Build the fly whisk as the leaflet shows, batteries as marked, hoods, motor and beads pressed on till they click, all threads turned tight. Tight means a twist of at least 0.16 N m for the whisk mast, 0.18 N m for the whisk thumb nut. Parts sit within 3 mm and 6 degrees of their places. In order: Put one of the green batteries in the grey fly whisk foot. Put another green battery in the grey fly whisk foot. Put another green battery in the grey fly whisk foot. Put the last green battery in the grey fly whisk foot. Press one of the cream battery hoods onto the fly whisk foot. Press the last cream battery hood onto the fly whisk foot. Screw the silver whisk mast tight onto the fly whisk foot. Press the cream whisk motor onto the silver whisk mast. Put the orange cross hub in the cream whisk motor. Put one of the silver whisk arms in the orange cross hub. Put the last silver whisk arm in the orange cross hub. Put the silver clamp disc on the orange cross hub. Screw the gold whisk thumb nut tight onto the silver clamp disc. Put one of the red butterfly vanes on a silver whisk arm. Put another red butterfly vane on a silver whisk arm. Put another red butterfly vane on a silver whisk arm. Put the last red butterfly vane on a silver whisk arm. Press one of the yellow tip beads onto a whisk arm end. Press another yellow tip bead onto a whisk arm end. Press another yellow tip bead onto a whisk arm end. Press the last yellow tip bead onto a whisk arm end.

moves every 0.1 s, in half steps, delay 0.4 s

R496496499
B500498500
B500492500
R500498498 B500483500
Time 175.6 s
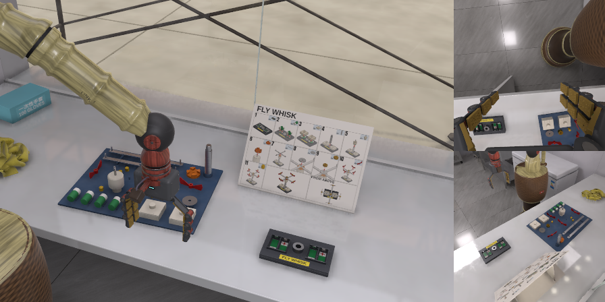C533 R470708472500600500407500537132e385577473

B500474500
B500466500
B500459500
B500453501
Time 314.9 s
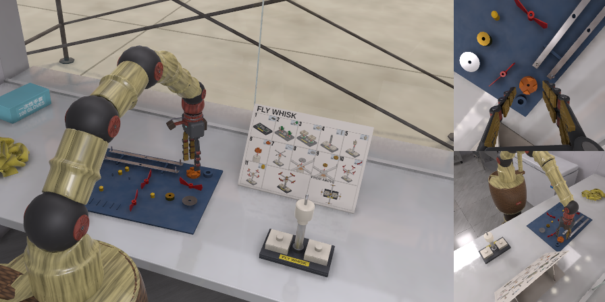C533 R482760621500600500458500591063e453631537

R499538494
R501546494
R502532499
R500518498
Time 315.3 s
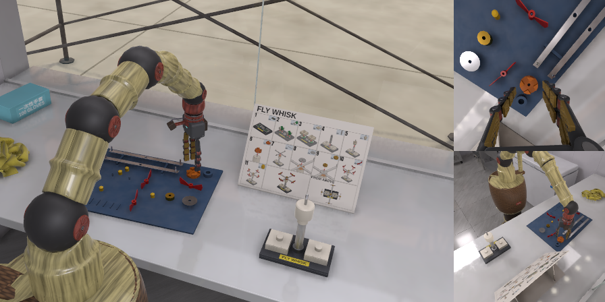C533 R483760621500600500458500591063e453631537

R501508496
hold
hold
R500496498500500500480
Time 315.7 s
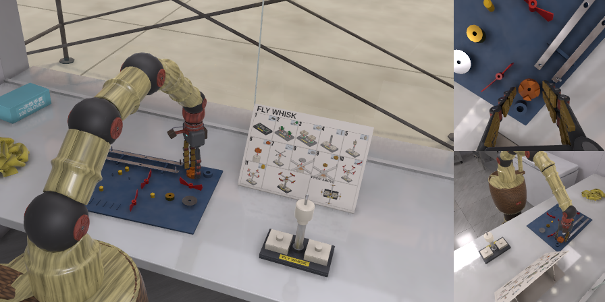C533 R483769620500600500458500591063e454636539

hold
hold
hold
hold
hold
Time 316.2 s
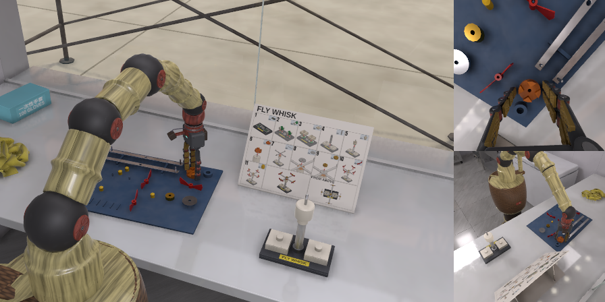C533 R483770620500600500458500591063e454637539

hold
hold
R501496496500500500492
hold
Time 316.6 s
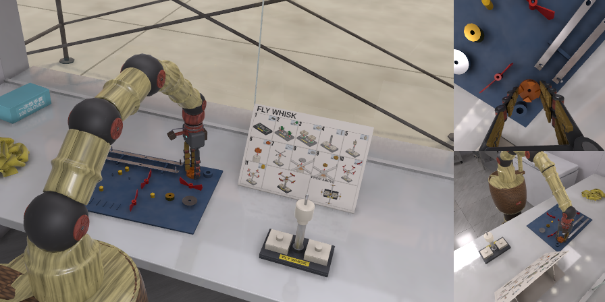C533 R483770620500600500458500591050e454637539

hold
hold
hold
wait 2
R501468496
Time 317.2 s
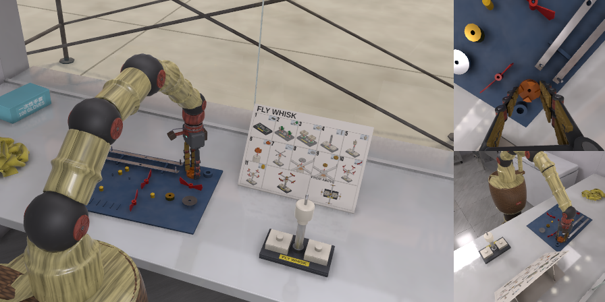C533 R483770620500600500458500591049e454637539

R504438491
R515408481502498500500
R527400465
R543402451500496502500
R552416439498496501500
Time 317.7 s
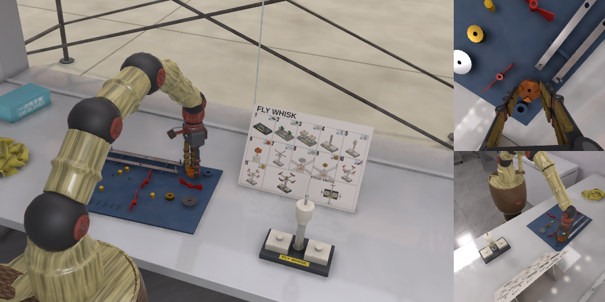C533 R483767620500600500458500591049e454636538

R560430430498494500500
R566440425498494500500
R569450420498494500500
R572456417498494500500
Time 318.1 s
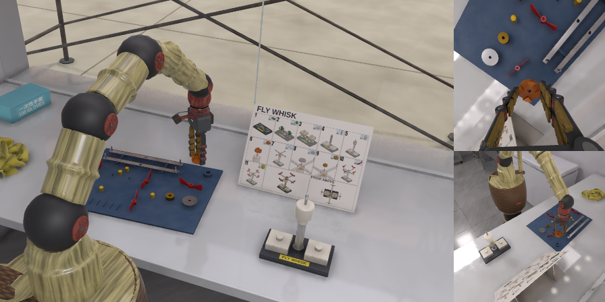C533 R490747612500600501456499590049e455621530

R572458417498492500500
R572460417498492500500
R570460416498494500500
R569460418498494500500
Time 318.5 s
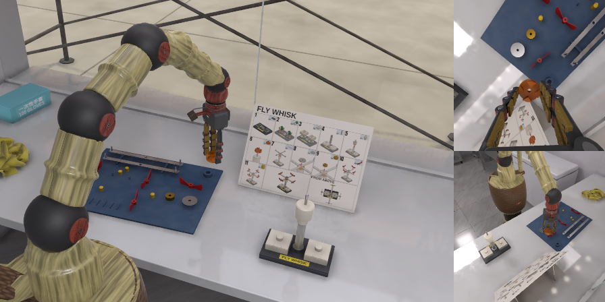C533 R503736597500600501453499588049e459610518

R569460418498494500500
R571460419498494500500
R569460418498494500500
R569460418498492500500
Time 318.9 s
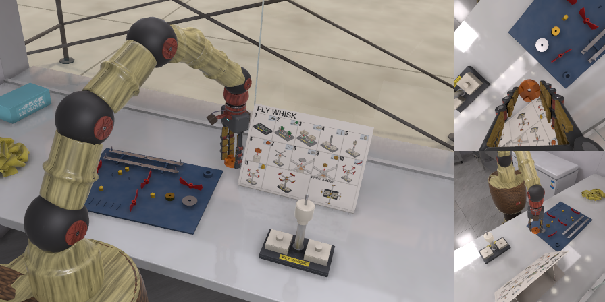C533 R518728580500600501448499586049e464603507

R569460418498492500500
R569460418499494498500
R569458418499494498500
R568460418500494500500
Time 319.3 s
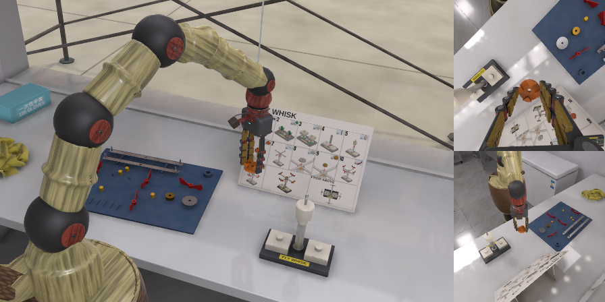C533 R534720563500600501444499583049e469598497

R569462420500494500500
R569466420498492500500
R567478422499492498500
R559492428499494498500
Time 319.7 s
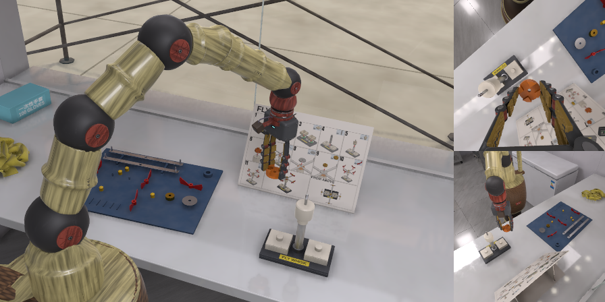C533 R549712546500600501440500580049e473595488

R541506448
R521516472
R505516489
R499508498
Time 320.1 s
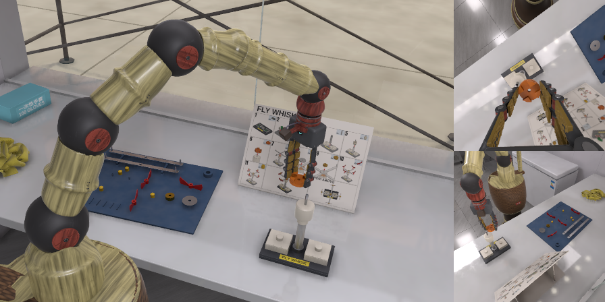C533 R564707529500600501436499577049e479594480

hold
hold
hold
hold
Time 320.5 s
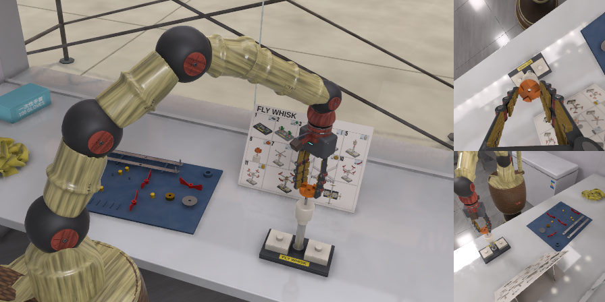C533 R568711524500600500435500576049e483596478

R496496499500498500500
R494496501
R493496502500500500500
hold
hold
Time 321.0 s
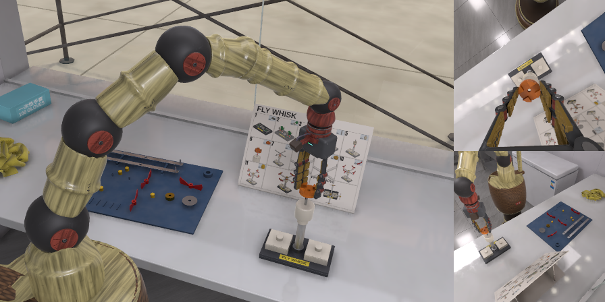C533 R569711524500600500435500576049e483596478

hold
R497504497
R497512497
R497512497
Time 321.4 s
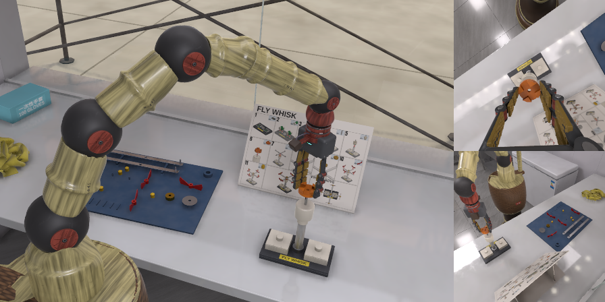C533 R568711524500600500435500576049e483596478

R496506499
R496500499
R496498499
hold
hold
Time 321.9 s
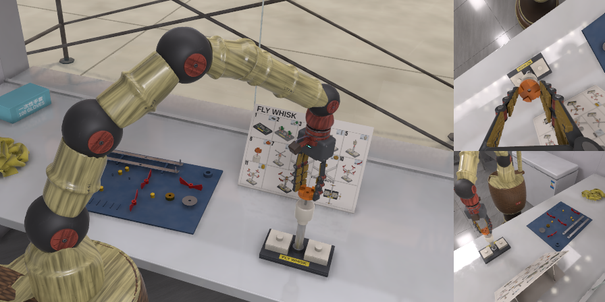C533 R568713524500600500435500576049e483597479

R498506500
R498516500
R496518499
R496510499
R497502497
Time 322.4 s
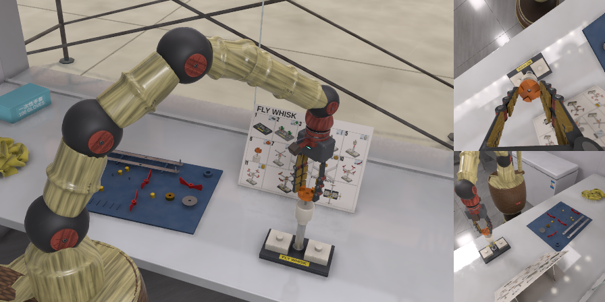C533 R568714524500600500435500576049e484597479

R497498497
hold
hold
R498506500
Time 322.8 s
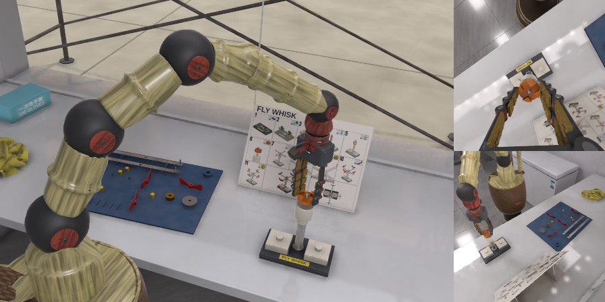C533 R568718524500600500435500576049e485599479

R498516500
R496518499
R496512499
R496504499
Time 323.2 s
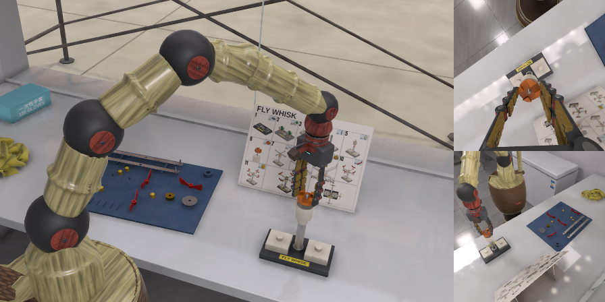C533 R568718524500600500435500576049e485599479

hold
hold
R499496498500500500512
Re509498506
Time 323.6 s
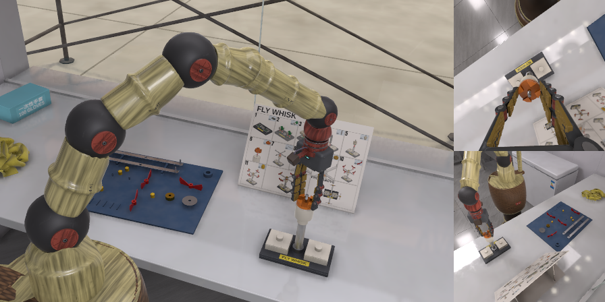C533 R568722524500600500435500576049e486600480

hold
R496496499
hold
hold
hold
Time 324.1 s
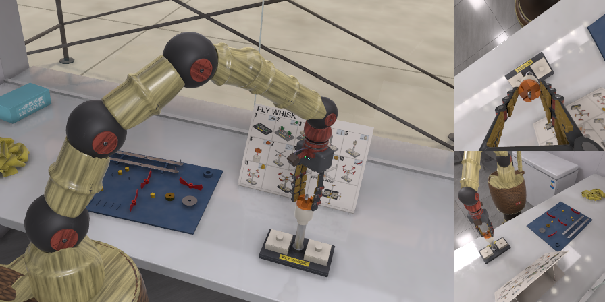C533 R568722524500600500435500576049e486600480

hold
R496472499
R491448504500502498467
R470434521500506498500
R442442541500512500500
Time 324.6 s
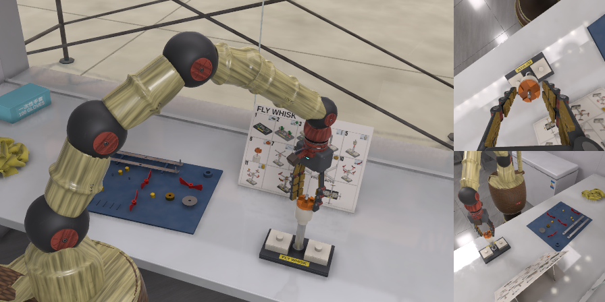C533 R568722524500600500435500576061e486600480

R424466560500516500500
R413496567500518502500
R413518569500520502500
R415526568501520502500
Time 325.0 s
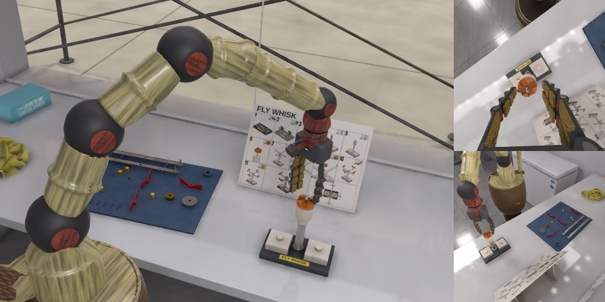C533 R566714526501600500436500577061e482596479

R416530566502518500500
R414532565502518500500
R413530567502518500500
R413530567502518500500
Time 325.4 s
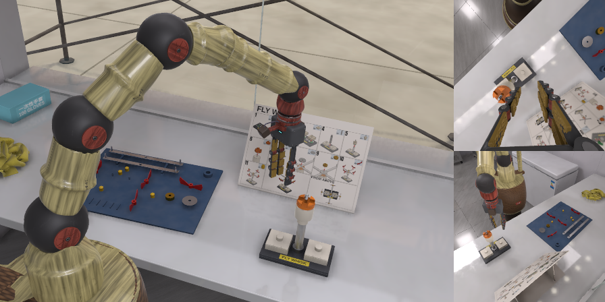C533 R549712540501600499447501585036e473592484

R413532567501520502500
R415532568501520502500
R415532568502518500500
R414532565502518500500
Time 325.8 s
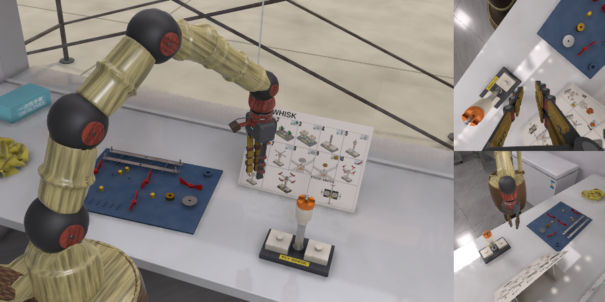C533 R532719554501600500459501591028e467593491

R414532565502518500500
R416532566502518500500
R415532568502518500500
R417532568501520502500
